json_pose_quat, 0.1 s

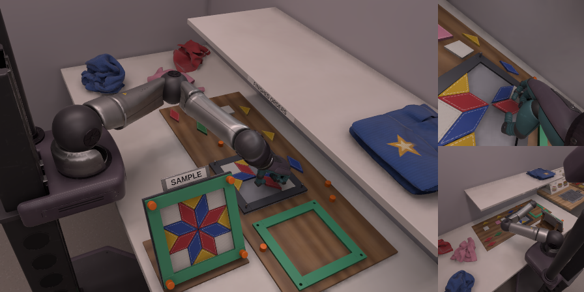R 557 -159 25, 1 4 -100, 100 3 1, 18, tips 17 24 107, 17 68 108, 6 45 64, -10 42 58, -21 41 52. Base. Camera -6 -810 851, 38 67 -64, 89 -45 7
{"arm": {"position": [0.557, -0.159, 0.025], "rotation": [0.013, -0.697, -0.717, -0.018], "gripper": 0.018, "thumb": [0.017, 0.024, 0.107], "index": [0.017, 0.068, 0.108], "middle": [0.006, 0.045, 0.064], "ring": [-0.010, 0.042, 0.058], "little": [-0.021, 0.041, 0.052]}, "base": [0.000, 0.000, 0.000]}

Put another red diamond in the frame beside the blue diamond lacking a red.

{"arm": {"position": [0.557, -0.159, 0.021], "gripper": 0.002, "thumb": [0.017, 0.027, 0.105], "index": [0.018, 0.064, 0.107], "ring": [-0.011, 0.042, 0.057]}}
